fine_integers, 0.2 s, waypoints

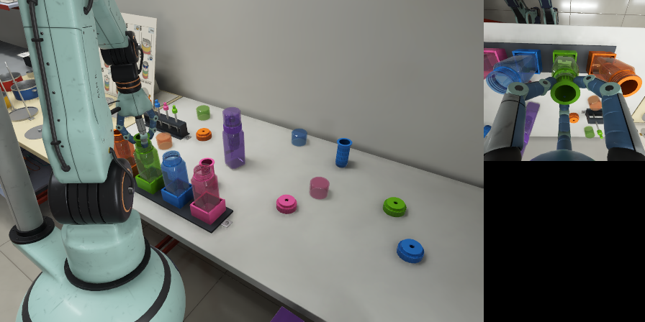R 235 201 172, 0 0 -100, 48 88 0, 31, tips 0 -22 146, 21 12 146, -21 12 146. Base. Camera -244 -507 671, 64 49 -59, 58 -81 -5
23531,20101,17180,-7755,-30405,-54,3118,0,-2231,14589,2129,1232,14572,-2078,1173,14555,0,0,0

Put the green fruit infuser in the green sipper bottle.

23578,20011,16580,-7759,-30392,-6,1661,0,-2131,14589,2029,1232,14572,-1978,1173,14555,1,2,-1
